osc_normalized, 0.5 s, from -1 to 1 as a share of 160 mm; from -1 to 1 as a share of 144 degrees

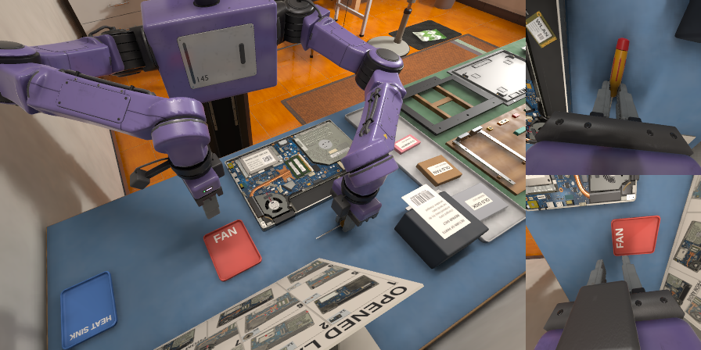R 520 -130 922, 0 -1 -100, 97 26 0, 32. L 604 160 815, 0 0 -100, 99 16 0, 16. Base. Camera 846 -97 1390, -60 16 -78, 31 95 -4

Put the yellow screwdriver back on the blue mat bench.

[0.000, 0.000, 0.000, 0.000, 0.000, 0.000, 0.32, -0.001, -0.001, 0.097, 0.000, 0.000, 0.000, 0.36, 0.000, 0.000, 0.000]
